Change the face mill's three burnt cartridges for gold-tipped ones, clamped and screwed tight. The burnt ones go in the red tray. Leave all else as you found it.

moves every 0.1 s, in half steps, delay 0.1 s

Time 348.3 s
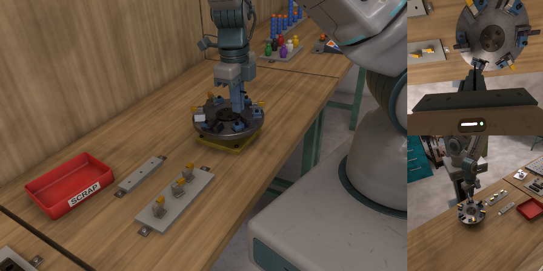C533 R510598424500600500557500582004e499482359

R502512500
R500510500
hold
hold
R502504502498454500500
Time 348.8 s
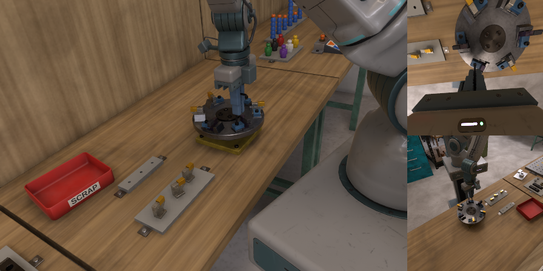C533 R510600424500600500557500582004e499483360

R502502504498408500500e526480522
R501502506498384502500
R500502506498382500500
R498504506498382500500
R498504506496384502500
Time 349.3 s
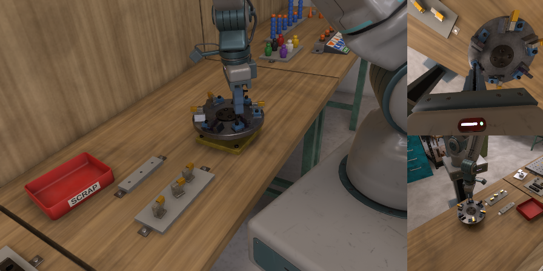C533 R510599426500600501479499598004e506478365

R496504504496384502500e536484529
R494504503496382502500
R492504501498382500500
R492504501498382502500
R492504499496384502500
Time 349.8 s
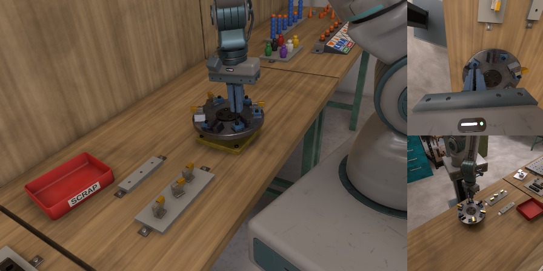C533 R509599427500600501405500532004e515473372

R492504497496384502500
R490504497498384502500e528492520
R490504495498382502500e526494520
R493504493496382502500e528494520
R493504493496382502500
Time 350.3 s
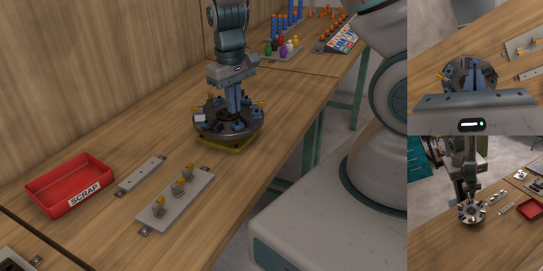C533 R508599427501600501424501435004e523470377

R493504491496384504500
R495504492498384504500
R495504492498382504500
R497504492498382502500
R497504492498384502500
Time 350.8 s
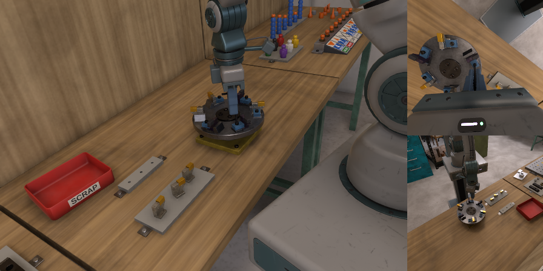C533 R508599425500600501518501402004e532469382

R497504492498384504500
R499504492496382504500e530500521
R499504494496382504500
R499504494498382504500
R498502496498390504500
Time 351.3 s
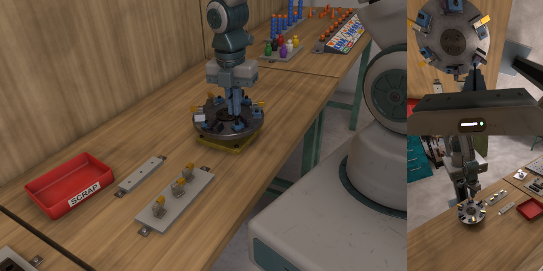C533 R509599424501600500593499464004e539468386

R496494498498428504500
R494488498498478504500
R490486499500544504500
R492494501502594502500
R496500504500620498500
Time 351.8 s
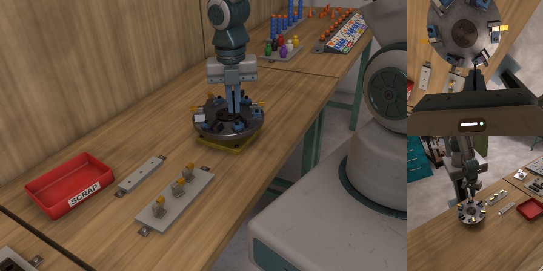C533 R508597424499600500599501484004e544467388

R496500504500624496500
R496500506500624496500
R498500506502624498500
R499502508502624498500e464502479
R501500508502622498500e462504479
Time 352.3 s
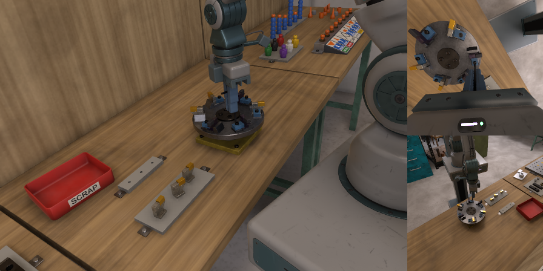C533 R507597425500600500530500405004e536468383

R501500508502622498500
R503500506502624498500
R505500506502624498500
R505500506500624498500
R506500504502624500500
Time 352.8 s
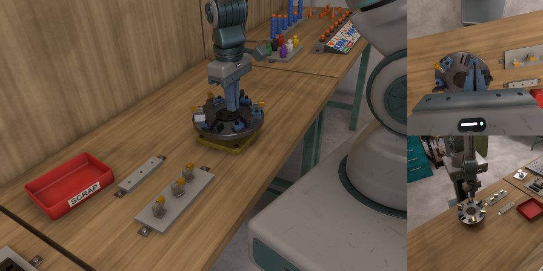C533 R508597427500600500429500430004e527469378

R508500503502624500500
R508500499502624498500
R508500499502624498500
R508500499502624498500
R508500497502624500500e460516473
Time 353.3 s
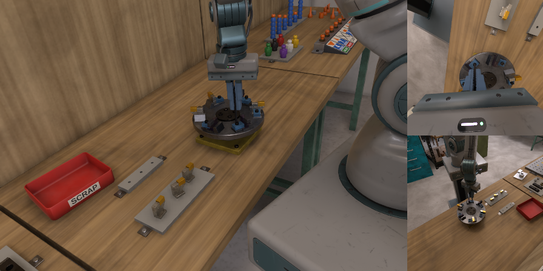C533 R509597427500600500405500533004e519471373

R506500495502624500500e458518470
R504500494502622498500
R502500494502622498500
R502500494502624498500
R500500494502624498500
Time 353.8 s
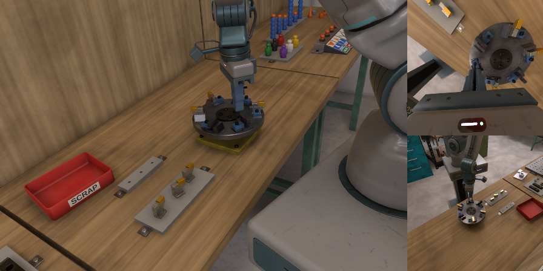C533 R510598426500600500486500599004e509475366

R499500494502616500500
R498500496502576500500
hold
hold
hold
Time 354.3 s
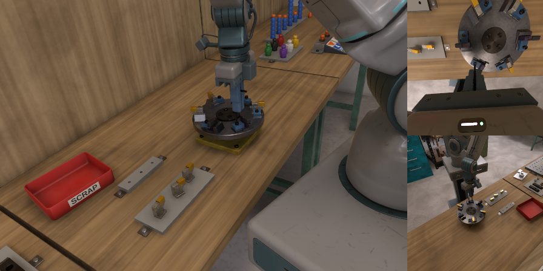C533 R510598425500600500550500586004e501480360

R500502500500500500500
R500504500
R502510500
R502512500
R500510500
R500504500
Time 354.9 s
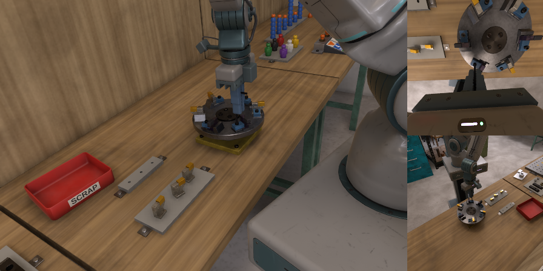C533 R510599424500600500550500586004e501481361

hold
hold
R500502502500452500500
R502502504498402500500
R501502506496376502500e540476531
R500502506496374502500
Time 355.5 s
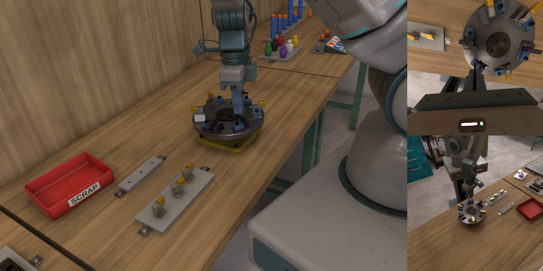C533 R511599425500600501521499598004e504479363

R498502506498374500500
R496502504498374500500
R494502503496374502500
R492502501496374502500
R492504499496376502500
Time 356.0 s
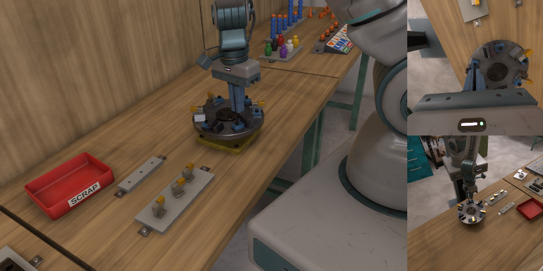C533 R510599427500600501422500562004e515473371

R492504497496376502500e530490525
R490504497496374502500
R490504495496374502500
R493504493496376502500
R493504491496376502500
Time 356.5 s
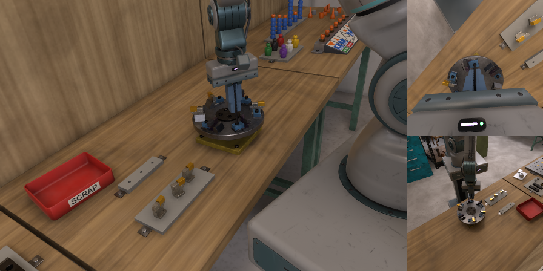C533 R508599427500600501409500458004e523470377

R495504490498374502500
R495504490498374502500
R497504490496376502500
R497504490496376502500e528498520
R499502490496374502500
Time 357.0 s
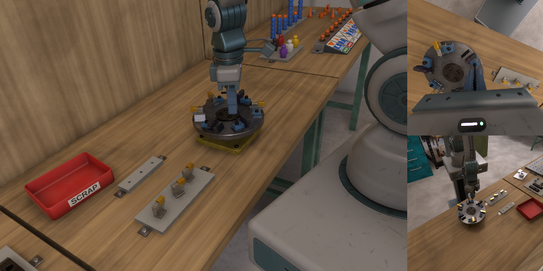C533 R508599426500600501496501400004e532469382

R499502490498374502500
R501502492498376504500
R501502492498376504500
R500502494496374504500
R500500496498382502500
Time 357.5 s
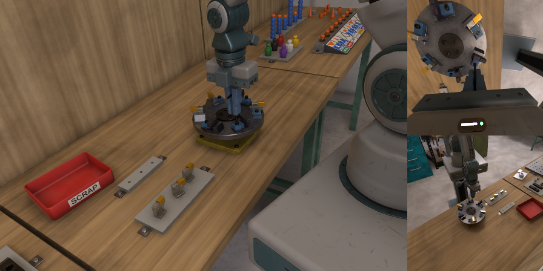C533 R509599424500600501587500452004e540468387

R498494498498424504500
R496486498500476504500
R492486499500542502500
R492494499500594500500e472494478
R494500503500620498500
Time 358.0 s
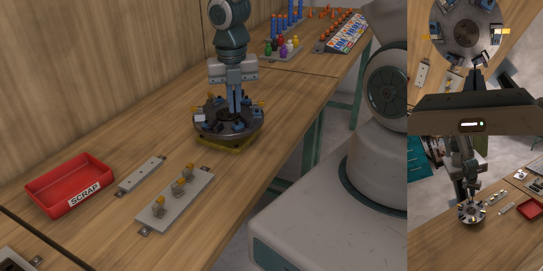C533 R509597424500600500600500493004e545467388

R494500505502624498500
R498500506502624498500
R500500506500622498500
R499500508500624498500
R499500508500624498500
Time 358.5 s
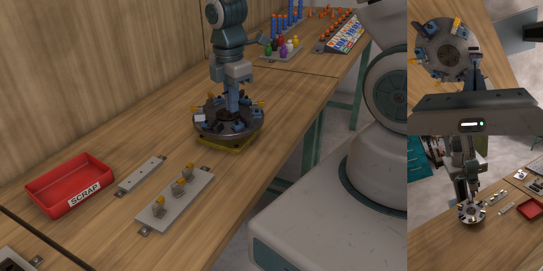C533 R507597425500600500541500409004e536467383

R501502506502624498500
R503502506502622498500
R505500506502624498500
R505498506502624498500
R506500504502624498500
